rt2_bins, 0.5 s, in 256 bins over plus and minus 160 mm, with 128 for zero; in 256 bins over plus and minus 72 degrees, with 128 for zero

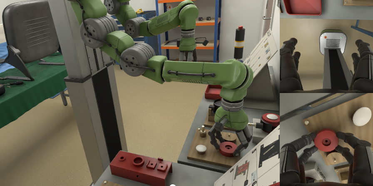R 577 -230 34, 0 0 -100, -95 31 0, 43, tips 18 -30 146, 18 29 146, -18 29 147, -18 -29 147. L 361 118 168, 0 0 -100, 0 -100 0, 126, tips 18 74 147, 18 -74 147, -18 -74 147, -18 74 147. Base. Camera 601 -855 536, -42 80 -43, 90 42 -11

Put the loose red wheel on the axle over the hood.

0 124 149 184 128 128 120 200 128 132 126 128 123 126 128 122 125 128 133 125 128 128 128 128 128 128 0 128 128 128 128 128 128 128 128 128 128 128 128 128 128 128
